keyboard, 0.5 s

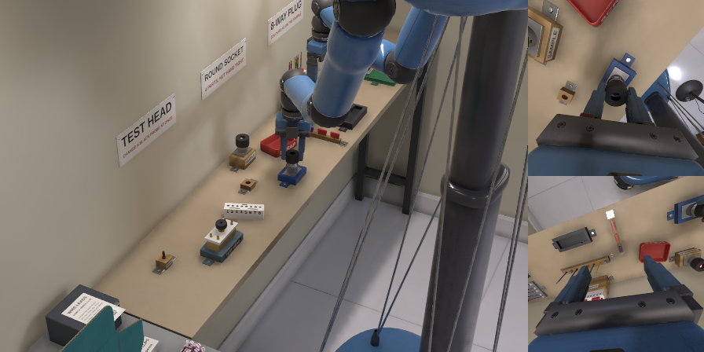R 173 1120 2187, 0 100 0, -57 0 -82, 94. L 84 1246 1963, 0 100 0, 99 0 -12, 37. Base. Camera 1321, 0 56 83, 100 0 0

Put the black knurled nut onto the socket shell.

L> f10 x10
